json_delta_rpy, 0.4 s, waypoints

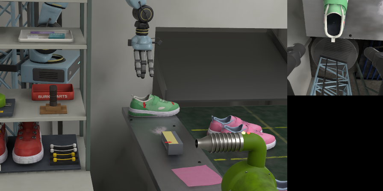R 475 146 231, -1 0 -100, 26 -97 -1, 111, tips 0 -68 176, 30 125 157, 0 66 178, -30 125 157. Base. Camera 610 -2107 802, -5 95 -30, 100 6 4

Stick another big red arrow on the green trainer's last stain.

{"done": true}
